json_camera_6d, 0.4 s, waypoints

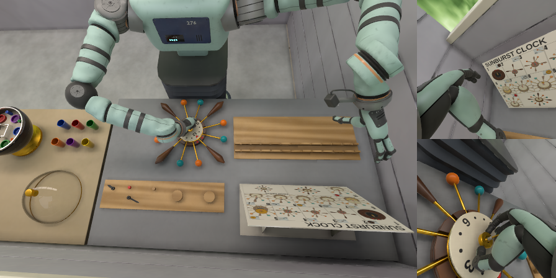R -81 -42 927, 6 35 93, 70 -68 21, 15, tips 13 19 91, 15 57 92, 5 36 54. L 370 1 531, 6 36 93, -57 -75 32, 81, tips 13 28 92, 18 -107 92, 4 -108 93. Base. Camera 1619, -6 -35 -93
{"right": {"position": [-0.081, -0.042, 0.927], "rotation": [-0.707, -0.645, 0.290, 0.704, -0.678, 0.212], "gripper": 0.015, "thumb": [0.013, 0.019, 0.091], "index": [0.015, 0.057, 0.092], "middle": [0.005, 0.036, 0.054]}, "left": {"position": [0.370, 0.001, 0.531], "rotation": [-0.817, 0.554, -0.160, -0.574, -0.753, 0.322], "gripper": 0.081, "thumb": [0.013, 0.028, 0.092], "index": [0.018, -0.107, 0.092], "middle": [0.004, -0.108, 0.093]}, "base": [0.000, 0.000, 0.000]}

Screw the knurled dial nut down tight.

{"right": {"position": [-0.080, -0.043, 0.927], "rotation": [-0.981, -0.155, 0.118, 0.187, -0.920, 0.344], "gripper": 0.022, "thumb": [0.013, 0.015, 0.091], "index": [0.013, 0.064, 0.092], "middle": [0.005, 0.036, 0.060]}, "left": {"position": [0.371, 0.002, 0.531], "rotation": [-0.817, 0.554, -0.161, -0.574, -0.753, 0.322], "gripper": 0.081, "thumb": [0.013, 0.029, 0.092], "index": [0.018, -0.107, 0.092], "middle": [0.004, -0.108, 0.093]}, "base": [0.000, 0.000, 0.000]}
